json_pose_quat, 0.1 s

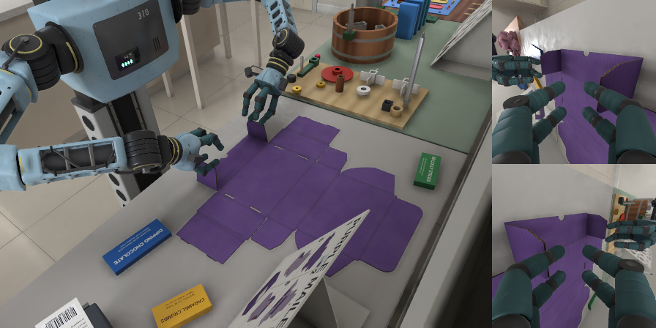R 377 -54 903, 0 80 -60, 0 60 80, 20, tips 19 -18 131, 19 18 131, -19 18 131, -19 -18 131. L 377 122 903, 0 -80 -60, 0 60 -80, 21, tips 19 19 131, 19 -18 131, -19 -18 131, -19 18 131. Base. Camera 903 -520 1486, -49 55 -67, 79 61 -8
{"right": {"position": [0.377, -0.054, 0.903], "rotation": [0.002, -0.001, 0.895, 0.445], "gripper": 0.020, "thumb": [0.019, -0.018, 0.131], "index": [0.019, 0.018, 0.131], "middle": [-0.019, 0.018, 0.131], "ring": [-0.019, -0.018, 0.131]}, "left": {"position": [0.377, 0.122, 0.903], "rotation": [0.001, -0.003, 0.896, -0.445], "gripper": 0.021, "thumb": [0.019, 0.019, 0.131], "index": [0.019, -0.018, 0.131], "middle": [-0.019, -0.018, 0.131], "ring": [-0.019, 0.018, 0.131]}, "base": [0.000, 0.000, 0.000]}

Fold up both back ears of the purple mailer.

{"right": {"position": [0.427, -0.091, 0.908], "rotation": [0.000, -0.002, 0.894, 0.447], "ring": [-0.019, -0.019, 0.131]}, "left": {"position": [0.427, 0.159, 0.908], "rotation": [-0.001, -0.002, 0.895, -0.446], "gripper": 0.020, "middle": [-0.019, -0.017, 0.131]}}
